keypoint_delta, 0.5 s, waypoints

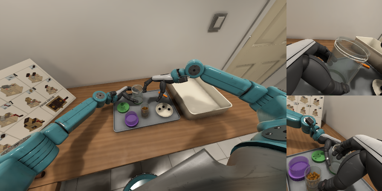R 40 364 340, -40 85 -34, -75 -10 65, 69, tips 15 5 125, 21 89 126, 4 89 125. L -39 456 414, 88 47 -5, -6 0 -100, 59, tips 15 -9 125, 21 -82 126, 4 -83 125. Base. Head -24 47. Camera 1332, 0 73 68, 100 0 0

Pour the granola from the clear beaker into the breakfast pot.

R529580518448444453463455469t500500500i500500500m500500500 L491507507513500565481499534t502471496i500519497m500510498 B500499500
